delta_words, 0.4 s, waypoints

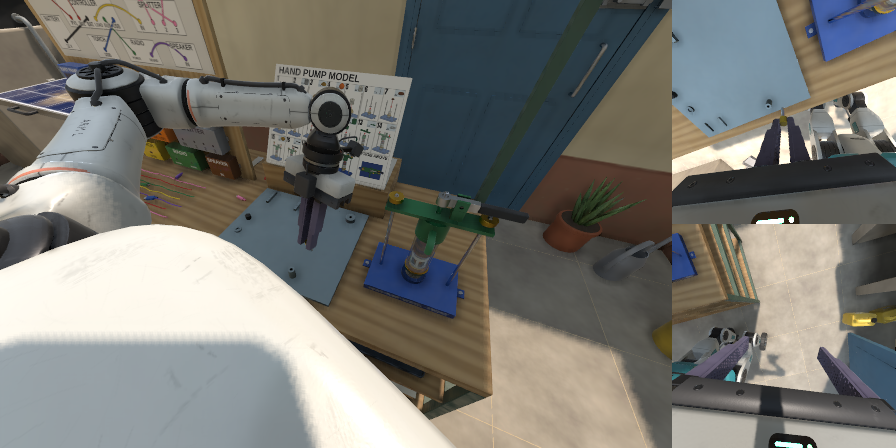R 459 184 -159, 0 100 0, 71 0 -70, 128. L -61 386 330, -20 96 -20, 78 4 -62, 13. Base. Head 45 46. Camera 551, 0 71 70, 100 0 0

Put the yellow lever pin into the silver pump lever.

R right 0 L right 91 up 83 near 6 tipaway 22 ccw 4 tipright 14 close 13 B500500500
